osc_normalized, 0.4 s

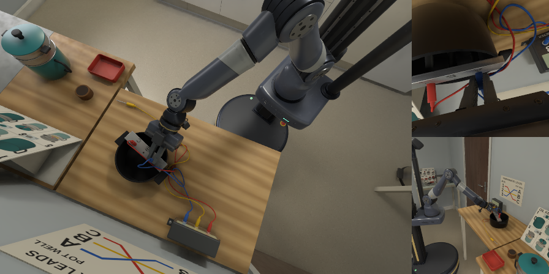R 699 -188 119, 79 12 -60, -15 99 0, 13. Base. Camera 696 -11 751, -27 -14 -95, -67 74 7

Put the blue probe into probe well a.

[0.001, 0.000, 0.005, 0.002, -0.005, -0.002, 0.53, 0.000, 0.000, 0.000]
